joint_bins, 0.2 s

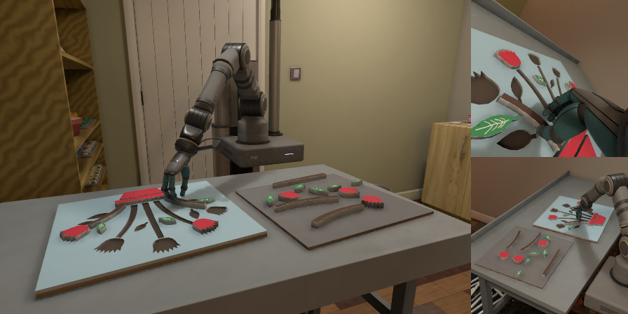R joints 38 41 -5 92 -22 11 33, 461 -381 43, 0 0 -100, 59 -81 0, 17, tips 12 25 104, 18 55 106, 3 54 105. Torso joints 522. Base. Camera 1215 -472 329, -92 31 -24, 33 95 -2

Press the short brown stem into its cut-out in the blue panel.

119 123 121 137 128 125 133 55 128 128 128 128 128 128 128 128 128 128 128 128 128
